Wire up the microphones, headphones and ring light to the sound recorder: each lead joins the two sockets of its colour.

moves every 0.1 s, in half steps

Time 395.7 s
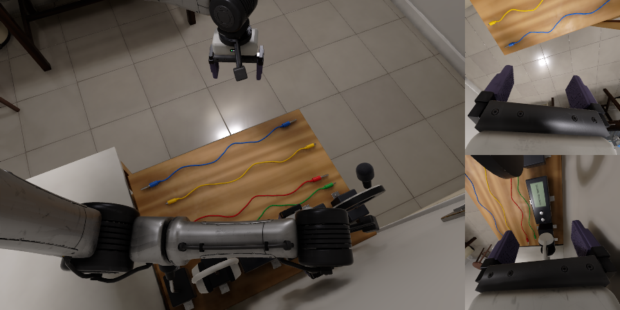C566 R528652272504599511541509409094e445619268 L498648371506600493401506509094e422605410

hold
hold
R500502502500498496500
R502504504503496488500e483502486
R501508508508496483500e472502475
R501508510510494477500e463502466
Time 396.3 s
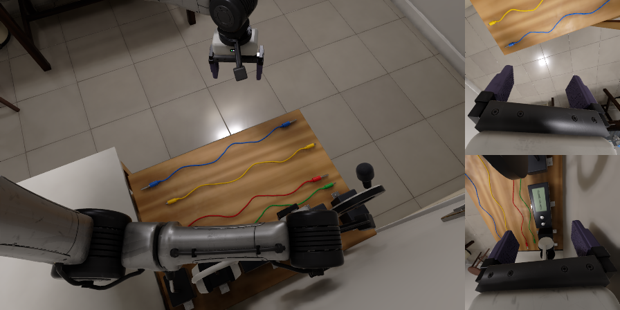C566 R528653273513598515544508411094e442619265 L498648371506600493401506509094e422605410

R498506518513492471500e454502459
R493502525517492466500e444500452
R487496533524492464500e437496448
R478490538530492463500e433490443
R469482545534494463500e430484439
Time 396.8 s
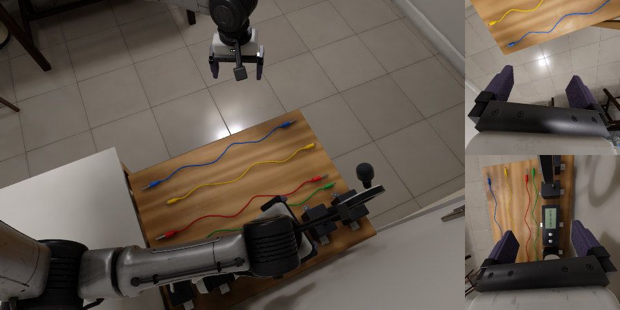C566 R525652281540585535553509416094e428618253 L498648371506600493401506509094e422605410

R459474546537496467500e428480437
R451468547541498470500e428474439
R446462543543502474500e430470439
R440458534544506480500e433466441
R441456526542508484500e441466446
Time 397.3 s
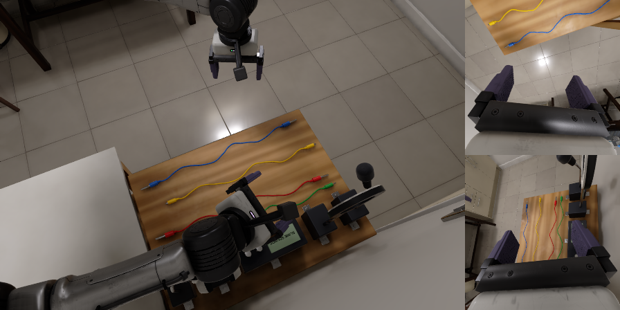C566 R512643291558556560555527421094e410611238 L498648371506600493401506509094e422605410

R446458519539510490500e449464451
R452462513535512493500e458466458
R461470508529510495500e467470463
R470476503522508496500e475476471
R478484500516506500500e484484480
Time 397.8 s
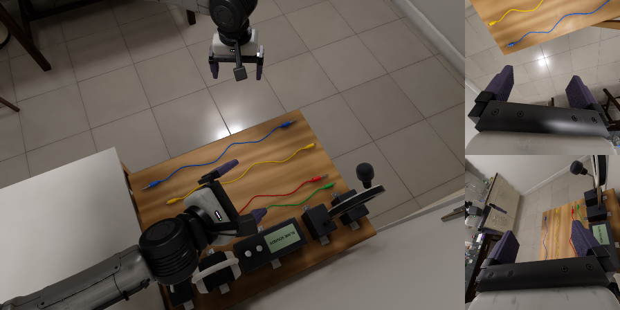C566 R501635294566536566550544426094e399603228 L498648371506600493401506509094e422604410

R488490501508504501500e491490487
Re499496494
hold
hold
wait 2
R500500504502502498500
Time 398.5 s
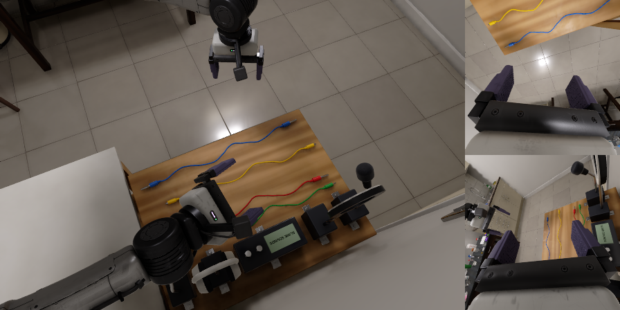C566 R500634294567535566549546426094e398602226 L498648371506600493401506509094e422604410

R499500512506504497500
R496498520509504495500
R494498523511506491500
R491498527515510491500
R489502529515514491500
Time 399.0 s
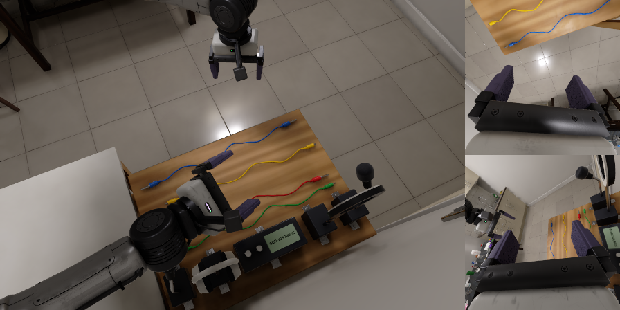C566 R499634299572525565548549427094e399602226 L498648371506600493401506509094e422604410

R485506531515518491500
R481510528515522493500e499504506
R476518522512526497500e499504506
R470528517508530501500e499504506
R461538510501532506500e502502504
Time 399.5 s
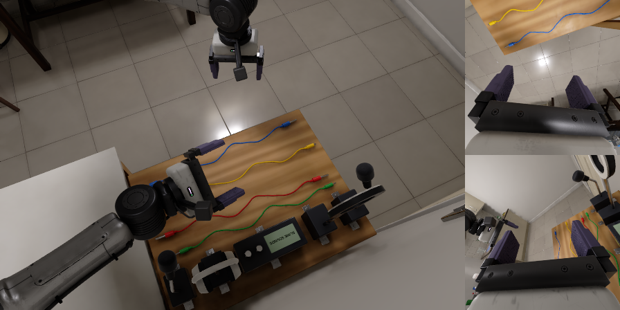C566 R493638305585516550534556425094e399604228 L498648371506600493401506509094e422605410

R453546503497534510500e502502504
R444554497490534515500e499502506
R435560492484534519500e499504506
R425562487478532522500e499502506
R417562482473528526500e502502504
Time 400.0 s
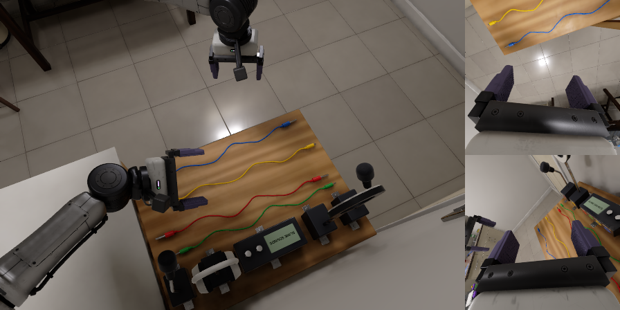C566 R478652304593531521502550413094e399604229 L498648371506600493401506509094e422605410

R414560479469524527500e500502504
R410554475467522527500e500502504
R412546473467518525500e500502504
R416538472467514525500e500502502
R424530472470510523500e500502502
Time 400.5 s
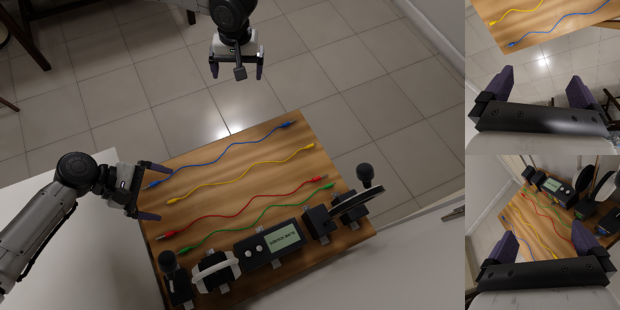C566 R455665298584554492478521405094e399605230 L498648371506600493401506509094e422605410

R434522475474506520500e500500502
R450516481478504516500e500500502
R463510484483504510500e500502502
R479506492489502507500e500502502
R490502497e500500502
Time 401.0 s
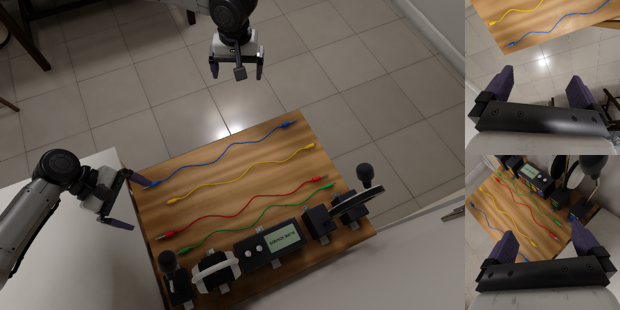C566 R442669294576561479473500404094e398605230 L498648371506600493401506509094e422605410

hold
hold
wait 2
L500502496498500500500
L499504490494500497500
L498508482490500497500
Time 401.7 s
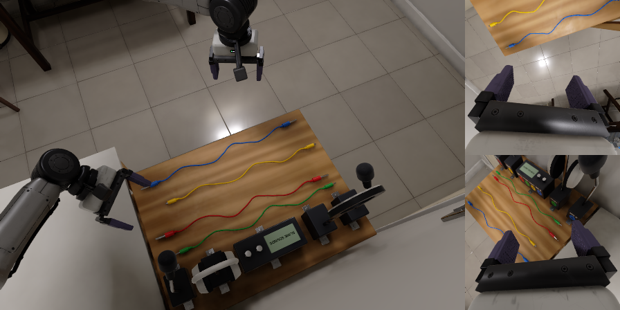C566 R442669294576562478473500404094e398605231 L498649370506599491401507509094e421605409

L495510473486500495500e488506497
L496512463481498492500e484508496
L494514455475498490500e478512494
L491514447471496489500e475514491
L490512441467496489500e471516489
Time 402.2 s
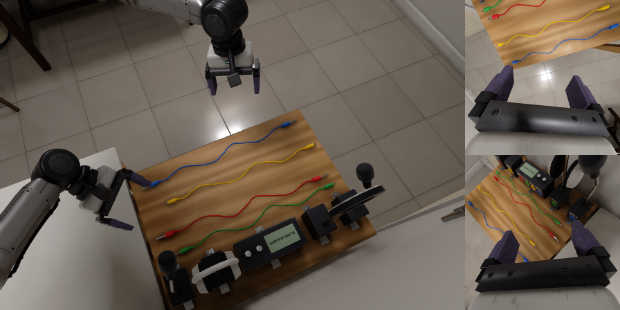C566 R442669294576562478473500404094e398605230 L497652360514595473401515505094e417608408

L490508437463494486500e467516487
L489506433459490486500e461518486
L489500431457486486500e457518486
L489494431455482484500e455518484
L490486435451478483500e452516481
